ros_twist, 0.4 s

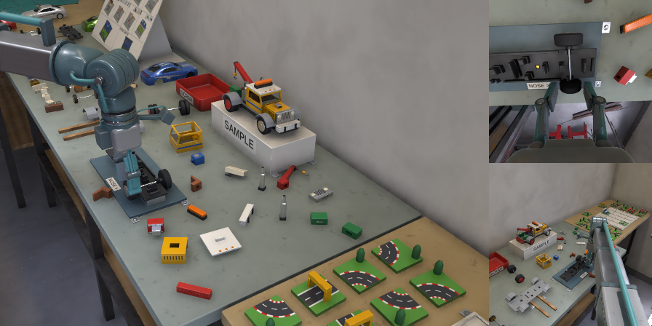R 563 -570 53, 1 -1 -100, 10 -99 1, 46. Base. Camera 386 -1425 620, 39 76 -53, 89 -45 1

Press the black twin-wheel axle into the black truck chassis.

twist: {linear: {x: 0.060, y: 0.128, z: 0.056}, angular: {x: 0.00, y: 0.00, z: -0.09}}
gripper: {position: 0.054}
cmd_vel: {linear: {x: 0.000, y: 0.000}, angular: {z: 0.000}}
